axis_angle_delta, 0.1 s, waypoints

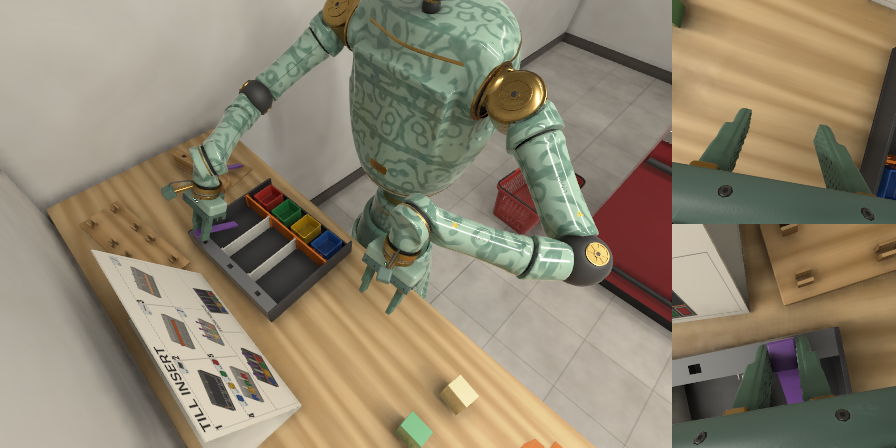R 610 -170 90, 39 2 -92, 8 -100 1, 23. L 433 270 152, 34 2 -94, 8 -100 0, 60. Base. Camera 745 466 857, -42 -44 -79, -74 67 2

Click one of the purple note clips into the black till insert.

right position: -0.1 0.1 -0.6; gripper: 0.0
left position: 0.0 0.0 0.1; rotation: 0.53 -0.06 0.85 0.5; gripper: 6.0
base: 0.0 0.0 0.0
